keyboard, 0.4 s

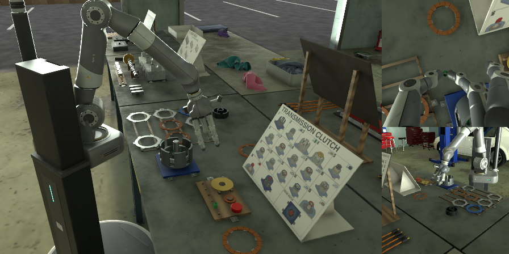R 80 658 1242, 34 94 -1, -4 0 -100, 7, tips 0 -17 175, 30 99 174, 0 13 178, -30 95 176. Base. Camera 1601, 0 45 89, 100 0 0

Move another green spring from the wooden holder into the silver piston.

> a1 r29 s10 e2 x7 index 0 -2 0 ring 0 0 1
